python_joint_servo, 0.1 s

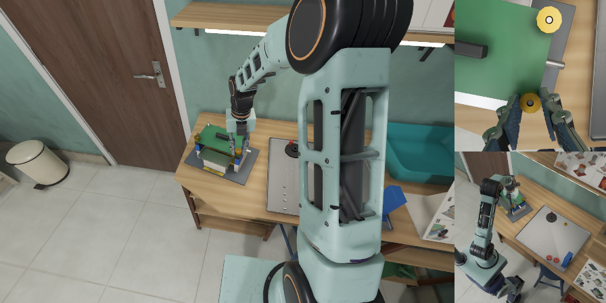R joints -13 33 9 103 -7 45 15, 491 172 157, 0 0 -100, 19 -98 0, 26. Torso joints 406. Base. Camera -4 146 738, 63 9 -77, 14 -99 0
arm.servo_j([-0.232, 0.583, 0.160, 1.792, -0.126, 0.782, 0.261])
arm.gripper.move(0.026)
torso.move(0.406)
base.move(0.000, 0.000, 0.000)

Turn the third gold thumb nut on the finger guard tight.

arm.servo_j([-0.325, 0.577, 0.041, 1.797, -0.035, 0.766, 0.661])
arm.gripper.move(0.018)
